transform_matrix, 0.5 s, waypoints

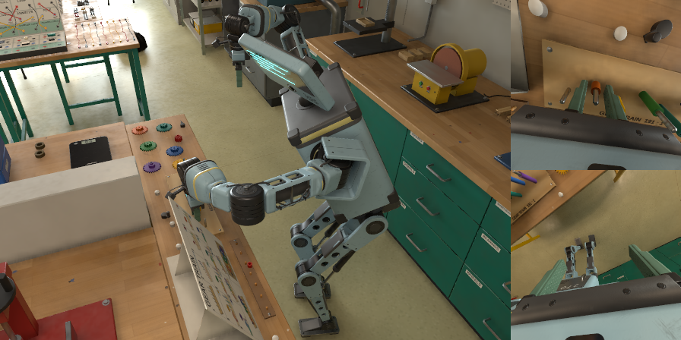R 355 -246 362, 0 0 -100, 0 -100 0, 110. L 530 189 37, 0 0 -100, 31 -95 0, 30. Base. Camera 357 1337 1131, -3 -79 -62, -100 5 -1
right matrix: 1.000 0.000 0.001 0.355 0.000 -1.000 0.000 -0.246 0.001 0.000 -1.000 0.362; gripper: 0.110
left matrix: 0.950 0.314 0.004 0.530 0.314 -0.950 -0.001 0.189 0.003 0.002 -1.000 0.037; gripper: 0.030
base: 0.000 0.000 0.000

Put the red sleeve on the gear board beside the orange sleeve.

left matrix: 0.970 0.242 0.006 0.508 0.242 -0.970 -0.002 0.214 0.005 0.003 -1.000 0.122
